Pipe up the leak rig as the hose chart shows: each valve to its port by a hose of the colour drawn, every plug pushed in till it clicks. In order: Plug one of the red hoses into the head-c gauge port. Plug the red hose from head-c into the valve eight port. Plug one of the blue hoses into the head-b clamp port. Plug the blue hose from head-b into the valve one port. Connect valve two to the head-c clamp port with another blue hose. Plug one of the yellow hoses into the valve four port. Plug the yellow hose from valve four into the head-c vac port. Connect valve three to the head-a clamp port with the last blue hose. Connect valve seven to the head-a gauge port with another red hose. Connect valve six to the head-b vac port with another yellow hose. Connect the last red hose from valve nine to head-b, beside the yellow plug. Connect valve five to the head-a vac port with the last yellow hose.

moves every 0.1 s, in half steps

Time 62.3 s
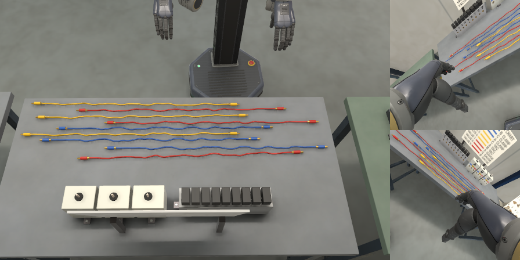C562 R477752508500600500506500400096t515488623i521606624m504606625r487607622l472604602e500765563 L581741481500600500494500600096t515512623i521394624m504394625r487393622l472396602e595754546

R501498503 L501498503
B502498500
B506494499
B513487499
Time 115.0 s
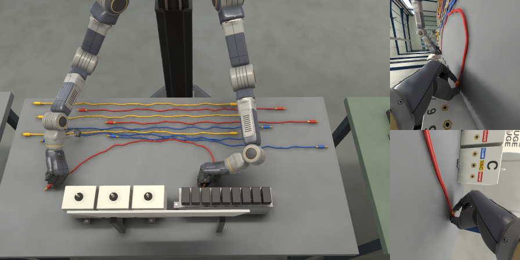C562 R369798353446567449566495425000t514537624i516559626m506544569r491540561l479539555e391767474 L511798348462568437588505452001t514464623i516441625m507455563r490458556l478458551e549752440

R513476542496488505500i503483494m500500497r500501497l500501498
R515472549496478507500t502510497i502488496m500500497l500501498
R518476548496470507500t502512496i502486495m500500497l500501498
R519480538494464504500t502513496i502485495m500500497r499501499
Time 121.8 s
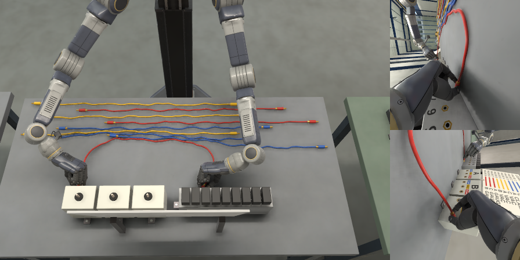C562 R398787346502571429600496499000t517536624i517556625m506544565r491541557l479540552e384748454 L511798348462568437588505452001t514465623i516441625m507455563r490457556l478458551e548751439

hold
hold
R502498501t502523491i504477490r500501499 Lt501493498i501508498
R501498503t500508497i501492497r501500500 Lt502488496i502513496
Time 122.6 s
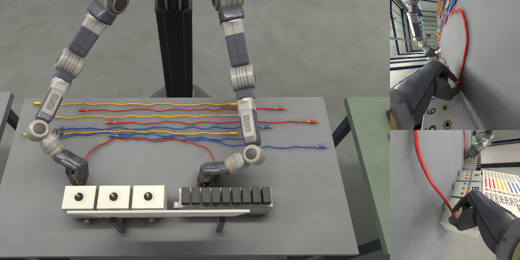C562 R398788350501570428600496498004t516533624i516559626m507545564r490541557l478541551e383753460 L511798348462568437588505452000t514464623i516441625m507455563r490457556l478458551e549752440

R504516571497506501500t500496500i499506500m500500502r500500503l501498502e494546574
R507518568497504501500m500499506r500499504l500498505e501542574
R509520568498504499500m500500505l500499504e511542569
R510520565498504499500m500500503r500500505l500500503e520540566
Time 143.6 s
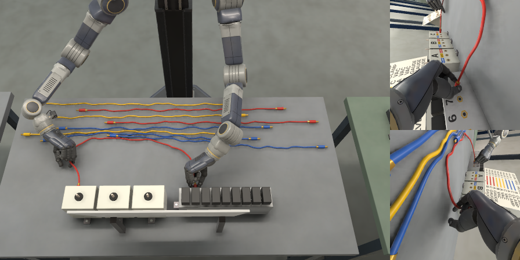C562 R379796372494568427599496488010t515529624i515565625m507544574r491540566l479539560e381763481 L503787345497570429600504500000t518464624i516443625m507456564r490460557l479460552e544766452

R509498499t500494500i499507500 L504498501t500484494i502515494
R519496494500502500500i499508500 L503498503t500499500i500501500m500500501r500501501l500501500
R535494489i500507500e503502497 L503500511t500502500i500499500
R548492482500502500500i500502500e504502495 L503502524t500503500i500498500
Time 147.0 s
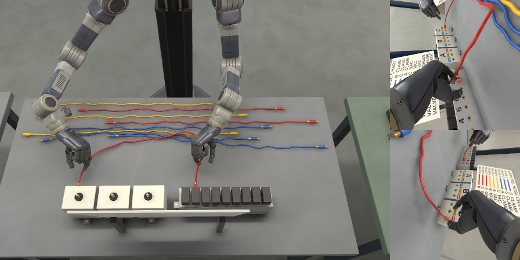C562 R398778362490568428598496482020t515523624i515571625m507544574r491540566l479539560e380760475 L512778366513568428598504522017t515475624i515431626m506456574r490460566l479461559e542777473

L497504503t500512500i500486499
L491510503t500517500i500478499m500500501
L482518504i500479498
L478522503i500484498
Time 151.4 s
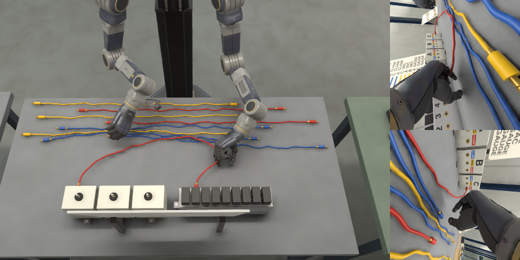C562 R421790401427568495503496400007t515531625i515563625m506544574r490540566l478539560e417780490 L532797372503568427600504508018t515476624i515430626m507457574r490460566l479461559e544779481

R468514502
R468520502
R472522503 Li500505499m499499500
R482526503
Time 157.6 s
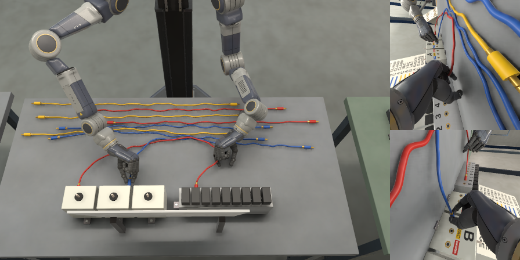C562 R443789353502558419600496500001t515535625i516558626m507544564r490542557l479541552e381707439 L532797372503568427600504508018t515476624i515430625m506457574r490460566l479461559e544779481

Rm500500502l500499502
Lm501500500
hold
R503498503t500508498i501493498m500500501
R504498499503498499500t500509498i501492498 Li500502500
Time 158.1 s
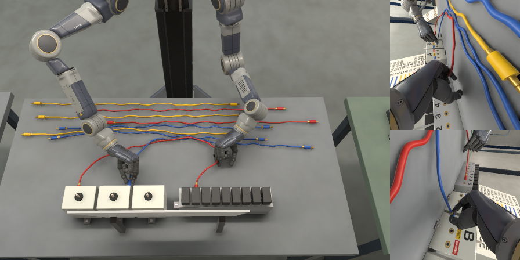C562 R444789352502558419600496500001t515535625i516558626m507544567r490541560l478540554e381707439 L532797372503568427600504508018t515476624i514430625m507457574r490460566l479461559e544779481

R507496498507494498500m500500499r500501499l500501499
R504494495508494501500e530472478
R500494494508496501500t501508497
R498496493506498500500 Lm499500499
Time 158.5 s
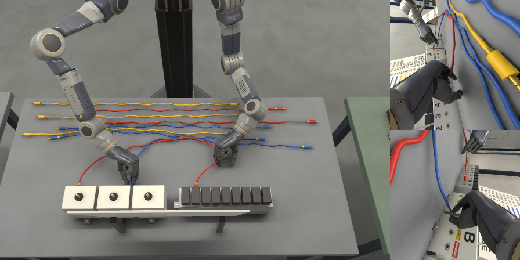C562 R444788351506563422600495503001t514535625i516558626m507544566r490542559l478541553e386701436 L532796372503568427600504508019t515476624i514429625m507457574r490460566l479461559e544779481

R501494492504498499500e518492489 Li501503500
R501494492508498501500e521492488
R500492494513498500500
R501490492513498500500 Li500503500
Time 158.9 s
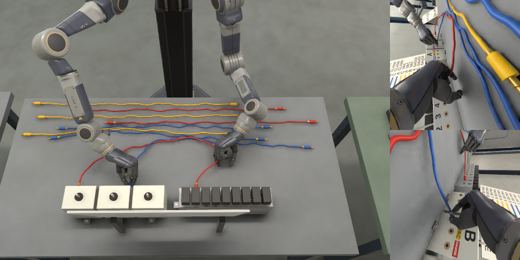C562 R444788349507568427600495505000t514536624i516558626m507544566r490542559l478541553e391698433 L532797372503568427600504508018t515476624i515430626m506456574r490460566l479461559e544779481

R501490492511496499500t501509498i502489497m500501499r499500499l501500499
R500494494506498500500t500511497i502488496m500501498r499500498e515498492 Lm500501500
R498498493t499512496i502486495m500501497r500501498l500501498e503506499
Rt499514495i502485494r500501498e498510499 Li500504499m500500501
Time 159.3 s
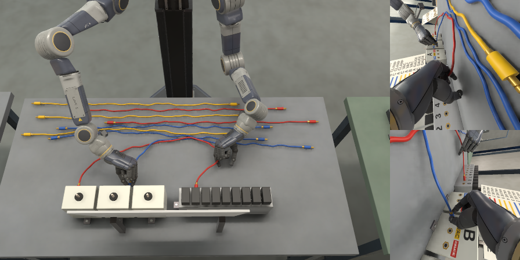C562 R444787348508572431600494506001t515536624i516558626m507545564r490542557l479541552e394696432 L532797372503568427600504508018t515476624i515430626m506457574r490460566l479461559e544779481

R501498498t500515494i503484494
hold
Rt500515495
Rt500512497i502488496
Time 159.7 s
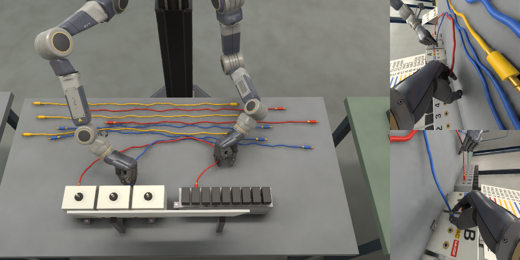C562 R444787348508572431600494506001t515536624i516557626m507545563r490543556l478542551e394697432 L532796372503568427600504508018t515476624i515430625m506457574r490460566l479461559e544779481

R502500501497504501500t500504499i500496499
R503502503497506501500t500499500i499501500
R501504503497508501500t500498500i499502500e485516506
R501506503497508501500t500497500i500503500
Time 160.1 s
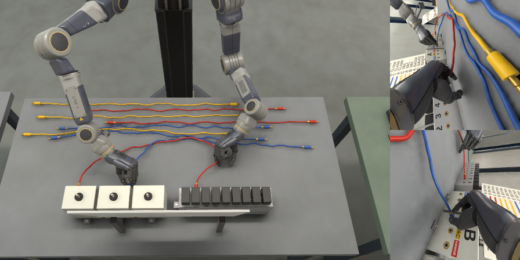C562 R444787348505571430600495502003t515534624i516559626m507545563r490543556l478542551e392698433 L532797372503568427600504508018t515476624i515430625m506457574r490460566l479461559e544779481

R501504503497506501500t500496500i500504500
Rt500495500i499505499m500498503r500498503l501498502
Rt500498500i499503499m500499503r500499503l500499502
Rm500499507r500498507l501498505
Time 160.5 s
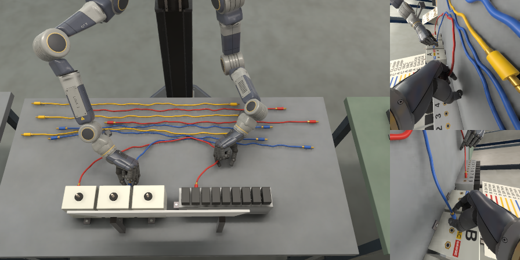C562 R444788348503570429600496500009t515529624i515564626m507544565r490542559l478540553e390699433 L532797372503568427600504508018t515476624i515430625m506457574r490460566l479461559e544779481

Rt500506500i500495500m499500509r500499508l501499507
Rr500499506
Rt500505500i501494500
Rt500505500i501494500m500500501
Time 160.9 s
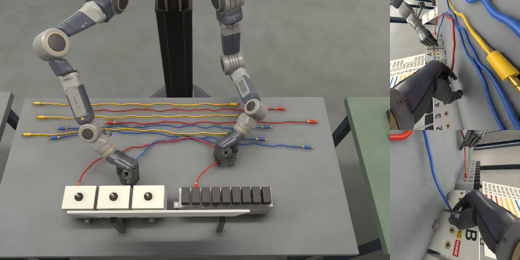C562 R444788348503570429600496500003t515534625i516560626m506544574r490540566l479539560e390699433 L532797372503568427600504508018t515476624i515430625m506457574r490460566l479461559e544779481

R502498501t501505498i501494498 Lm500499500
R502496494t502517494i503483493m500500498r500500498l500500498
R503496486t503527488i505474487m500500497r500500497e510506495
R502494482t503530486i505472485m500500497l501500497e511510493
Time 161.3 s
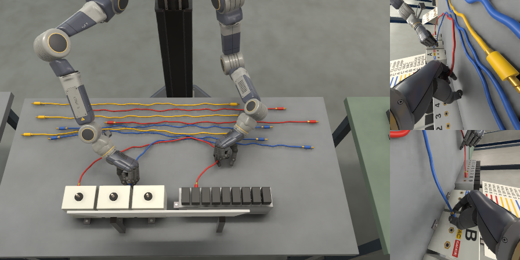C562 R444788347503570429600496500000t517535624i516557625m506544573r490540564l479539558e391700433 L532796372503568427600504508018t515476624i515430625m506456574r490460566l479461559e544779481

R499494478t502530486m500500497r500500497e511514491
R499496477m500500497r500500497l501500498e513510492
R499496478t499529486m500500497l500500498e508510494
R497496489t500530486i504473486m500500497r500500497l500500498e499512497 Lm500500501
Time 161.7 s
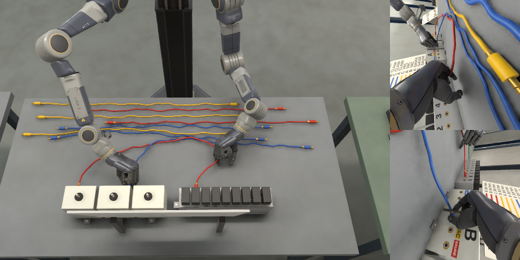C562 R444788346503571429600495500000t519536624i517556625m506544569r490540562l479539556e392701433 L532796372503568427600504508019t515476624i515430625m506456574r490460566l479461559e544779481

R497498495e490510505 Li499503499
R499498497m500500497r500501497l500501498e495504503
Re500502500
Rm500500497r500501498l500501498 Li500503500
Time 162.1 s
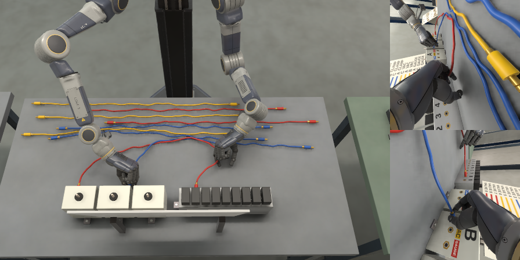C562 R444788346503570429600496500000t519535624i517556625m506544566r490541558l479540553e390702433 L532796372503568427600504508018t515476624i514430625m506456575r490460566l479461559e544779481

hold
Rt500523491i503479491 Lm499500500
R501498503t500508498i501492498m500500501
R501500509t500499500i500501500r500500501l500500501
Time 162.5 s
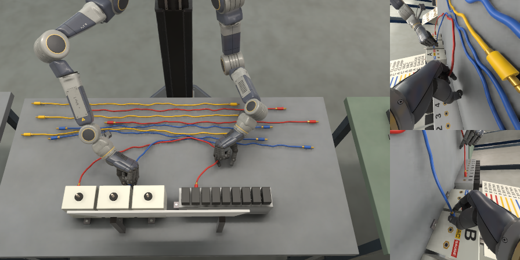C562 R444788346503570429600496500001t518534624i517557625m506544564r490541557l479541552e389702434 L532797372503568427600504508018t515476624i515430625m506456575r490460566l479461559e544779481

R501500511t500498500i500502500e487510508 Li501504499
R500500513t501497499i500503499
Li500504500
R500498506i500502500
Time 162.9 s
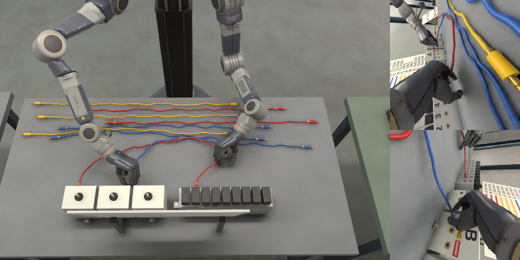C562 R444788348503570429600496500005t519532624i517560624m506544565r490541558l478541553e387703435 L532796372503568427600504507018t515476624i515430625m506456574r490460566l479461559e544779481

Rt500499500 Li500503500m501500500
hold
Rt496502501i499498501m500499509r500499508l501498507 Li500503499
Rt496503501i499497501
Ri499496500m500500507
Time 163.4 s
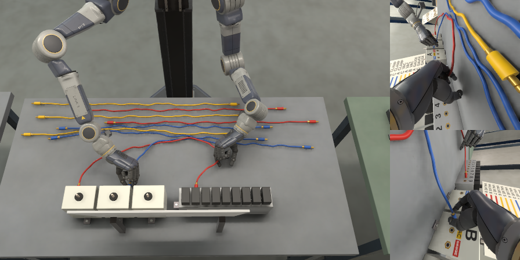C562 R444788348503570429600496500004t516532624i516560626m506543572r490540564l479539558e387703435 L532797372503568427600504507018t515476624i515431625m507456574r490460566l479461559e544779481

Rt499505500i500493500
Rt500506500i500498500
Rt500506498i501493497
Rt502517493i504481491m500500498r500500498l500500498 Lm499500500
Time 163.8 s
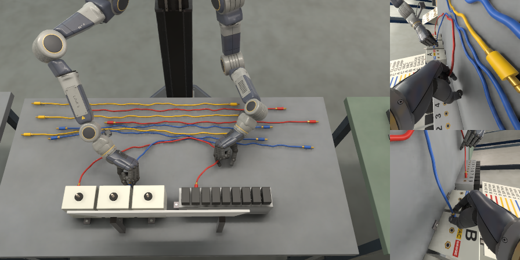C562 R444788348503570429600496500001t515534625i516558627m506543574r490540566l479539560e387703435 L532797372503568427600504507018t515476624i515431625m507456574r490460566l479461559e544779481

Rt503527487i506471485m500500497r500500497 Li500501500
Rt504530486i506470484m500500497l501500497
R503496497m500500497r500500497l501501497 Li499501500
R502494488m500500497r500500497 Lm500501500
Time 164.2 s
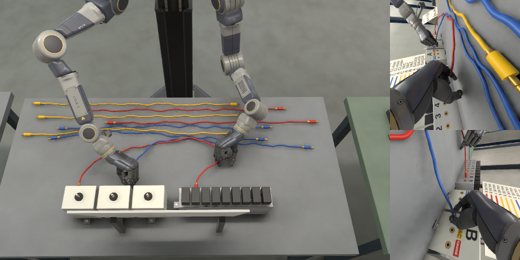C562 R444788348503570429600495500000t515536624i516556625m506543571r490540563l479539557e387703435 L532797372503568427600504508018t515476624i515431625m506456575r490460566l479461559e544779481

R502492482i506471485m500500497r500500497l500500497 Li499501500
R499492477m500500497r500500497l500500498
R498492474e511512491
R497494478t499529487m500500497r500501497l500501498e506514494 Lm500500499
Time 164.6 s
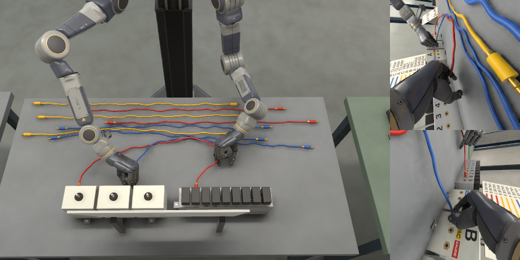C562 R445788346503571430600496500000t520537624i517554625m506544567r491540559l479539554e389704434 L532796372503568427600504508018t515476624i515430625m506457575r490460566l479461559e544779481

R497494491
R499486504i505476487m500500497l500501498
R499484508t499525488m500501498r499501499 Li500501500
R501484504m500501498l500501499
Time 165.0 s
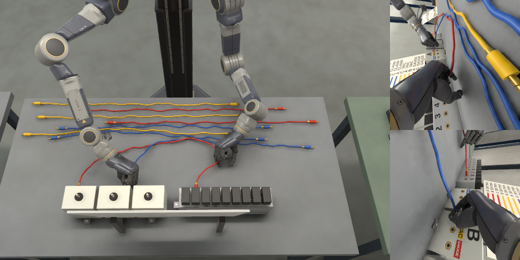C562 R444789345503571429600496500000t520541623i517551624m506544564r490541557l479541552e388705434 L532797372503568427600504508018t515476624i515430625m506457574r490460566l479461559e544779481

Rt499525488i505476487r499501499
Ri505475486r500501499l500501499
R501496504
hold
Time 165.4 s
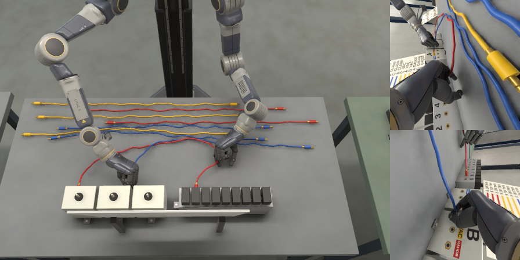C562 R444789345503570429600495500000t520541623i517550624m506545563r490542556l478542551e388705434 L532797372503568427600504508018t515476624i515430626m506457574r490460566l479461559e544779481

hold
Rr500501500
R501498503
Rt499525488 L501498503
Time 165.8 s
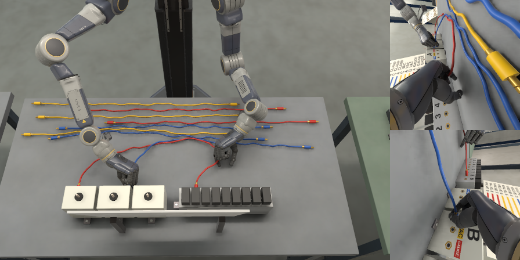C562 R444789345503570429600495500000t520541623i517550624m506545563r490543556l478542551e388706434 L532797372503568427600504508018t515476624i515430626m506457574r490460566l479461559e544779481

hold
hold
Rt499524489i505477488l500500501 L499498502t500501500i500501499
Rt497510497i502491496m500499505r500500503l500500503 L491498503t500509500i500491499
R501494504t496496501i499505501m500499504r500499504l500499503 L479498506500498500500t500517500i500480499
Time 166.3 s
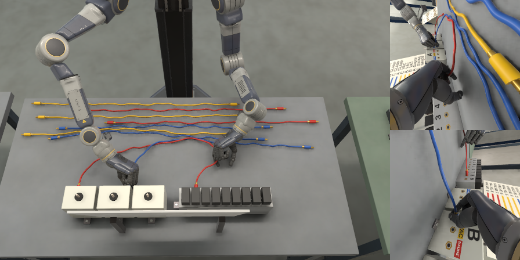C562 R444789345503570429600496500000t520541623i518551624m507544565r490543558l478542552e388706434 L531797372503568427600504508025t515481624i515426625m506457574r490460566l479461559e544779481

R500484513t495489501i498512501m500499508r500498507l501498505 L463496504500496500500t500519500i501474499m499500499
R497476522t495489501i498512501m500500506l500499503 L453496503500496500500i500486500
R496480518t496491500i498510500m500500502r500500503 L448496506500494500500i500497500m500499500
R499494510t498496500i499505500m500500502r500500502l500500502 L448496506500492500500m501500501
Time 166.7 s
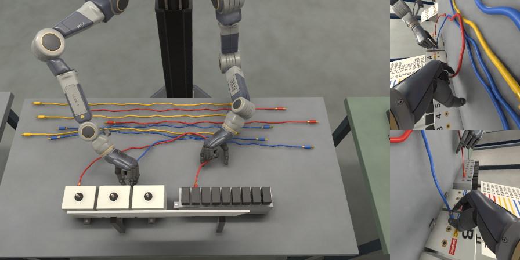C562 R444786348503570429600496500010t515529624i515564625m507544571r490541563l478540556e386703436 L521796373506568427599504512050t515497624i515408625m506456574r490460566l479461559e542780483

Rt499500500i499501500m500500502r500500502 L446494503500492500500i500502501
Rt500501500i500499500 L448490504499492502500
Rm500500502r500499501l500500501 L456478504499492502500
Rr500499501 L466466508500492500500
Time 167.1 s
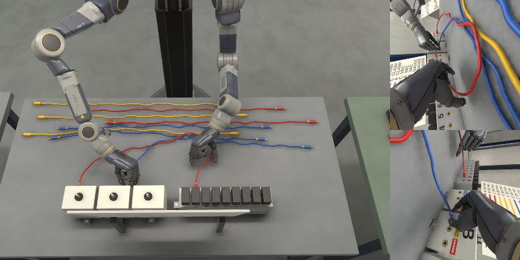C562 R444786348503570429600496500009t515529624i515564625m507543574r490541565l478540558e386703436 L511793373510569428598505518050t515497624i515409626m506457575r490460566l479461559e540780485

L478456508498492499500
Rl501499501 L492450506500492500500
L504448506500492500500
L509450505500494500500
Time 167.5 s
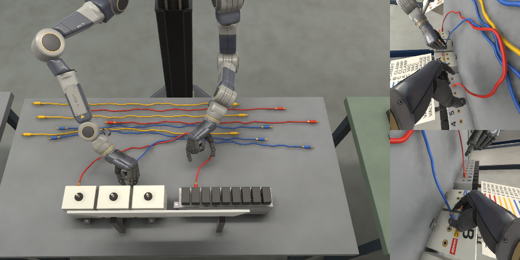C562 R444786348503570429600496500009t515529624i515564625m507543574r490540566l479539559e386703436 L509784374514568428597504524050t515497624i515409626m506457575r490460566l479461559e539780483

L509460505500496500500
L507470504
L503484503500498500500
hold
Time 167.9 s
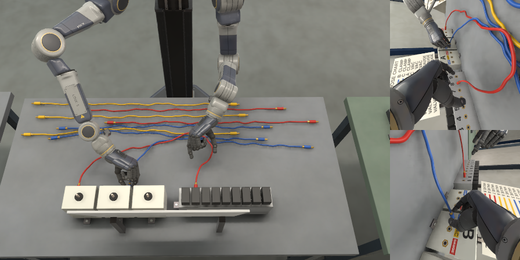C562 R444786348503570429600496500009t515529624i515564625m507543574r490540566l479539559e386703436 L510777375516569429596504526050t515497624i515409626m506457575r490460566l479461559e540779480

hold
L501498503
L503498503t500495500i500503499
L513498504t500487500i500510499
L526500504t500487500i500511500
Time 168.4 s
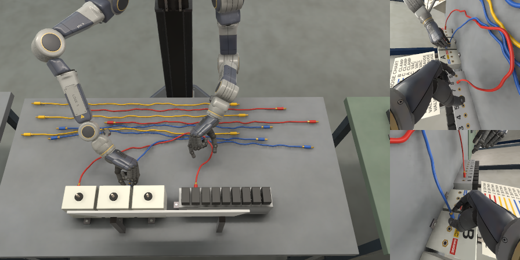C562 R444786348503570429600496500009t515529624i515564625m507543574r490540566l479539559e386703436 L512777375516568429596504526039t515490624i515416625m506457575r490460566l479461559e540780481

L550500508500496500500t500488500i500513500
L572500511500488500500t500490500i500512500
L589500511500478500500t500491500i500512500
L599500512500470500500t500492500i500511500
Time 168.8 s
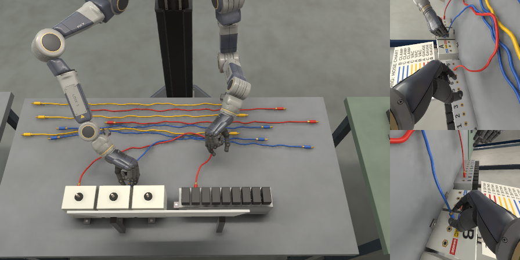C562 R444786348503570429600496500009t515529624i515564625m507543574r490540566l479539559e386703436 L529777377524568431593504537019t515477624i515430625m506457575r490460566l479461559e540780484

L601498513500466500500t500491500i500504500
L595500513500464500500t500497500i500505500
L589500511500462500500t500497500
L585500509501462498500t500498499i500503499r500500499
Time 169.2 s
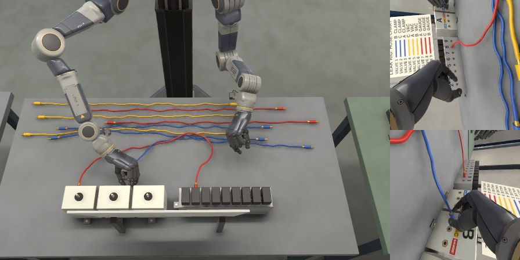C562 R444786348503570429600496500009t515529624i515564625m507543574r490540566l479539559e386703436 L550778379542569441579505561010t515472624i515436625m506457575r490460566l479461559e539781488

L583500509501462498500t501487497i502512497m500500498r500500498l500500499
L583498509498462499500t500498499i500503499m500500499r500500499l501500500
L581500510498462499500t501491498i501509498m500500498r500500498l500500499
R501498503 L581502510501462498500t500506502i499494502m500500501r500500501l500500501
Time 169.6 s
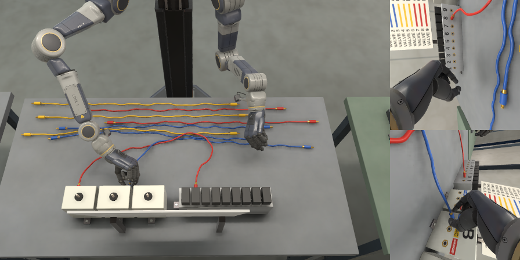C562 R444786348503570429600496500009t515529624i515564625m507543574r490540566l479539559e386703436 L568778381557568455559504581000t516464622i516444623m507457573r490460565l479461559e539781488

L582504508500462500500t500497500i500502500m499500500r500499500l500500499
L584508507500462500500t499505502i499493502m500500501r500500501l500500501
L586510508501464498500m500500501r500500501
L590514509501464498500
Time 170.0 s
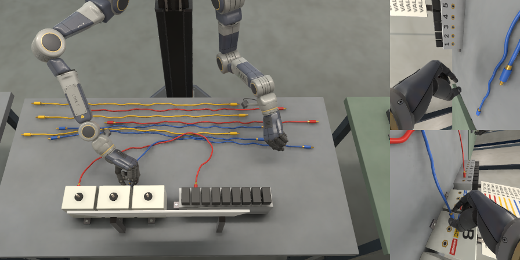C562 R444786348503570429600496500009t515529624i515564625m507543574r490540566l479539559e386703436 L588780383568568473534504594006t515468624i516438625m506456574r490460566l478461559e541780485

L594520510498464499500t500502500
L597524511498464499500
L589526511500470500500
L577524509500478500500
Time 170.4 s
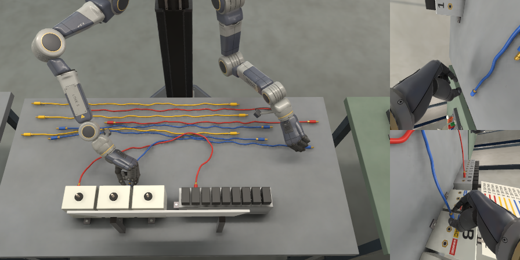C562 R444786348503570429600496500009t515529624i515564625m507543574r490540566l479539559e386703436 L608786386572569490510504599007t515469624i515438625m506456575r490460566l478461560e543779481

L554518508499488497500
L532510506499496497500
L513504504
hold
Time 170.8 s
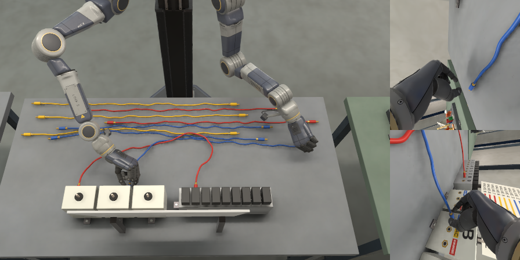C562 R444786348503570429600496500009t515529624i515564625m507543574r490540566l479539559e386703436 L614788386573568492507504600007t515469624i515438625m506456575r490460566l478461560e545779479

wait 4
L497498501
hold
hold
L499498502
hold
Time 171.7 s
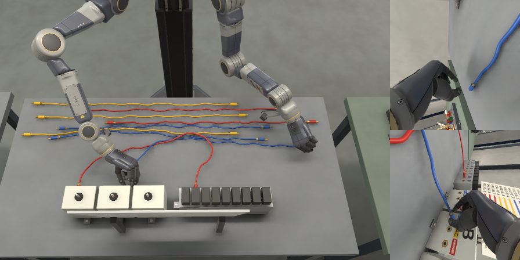C562 R444786348503570429600496500009t515529624i515564625m507543574r490540566l479539559e386703436 L614788386573568492507504600007t515469624i515438625m506456575r490460566l478461560e545779479

L499502504
L499510510
L497520516500502500500
L496530520501502503500
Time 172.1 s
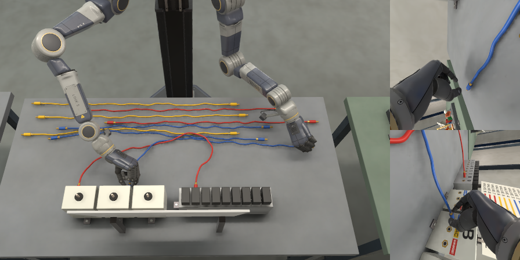C562 R444786348503570429600496500009t515529624i515564625m507543574r490540566l479539559e386703436 L613790388573568492508504600007t515469624i515438625m506456575r490460566l478461560e544779481

L495536515501502503500
L497536509
L499528504
L501518503
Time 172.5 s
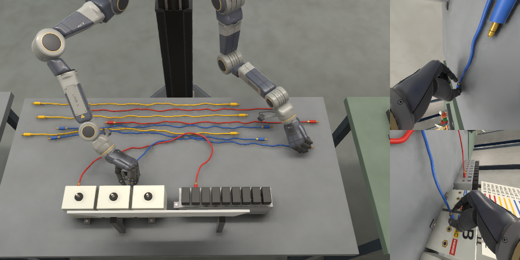C562 R444786348503570429600496500009t515529624i515564625m507543574r490540566l479539559e386703436 L613797390572569491508504600007t515469624i515438625m506456575r490460566l478461560e542780484

L501510503
hold
hold
Lt503500501
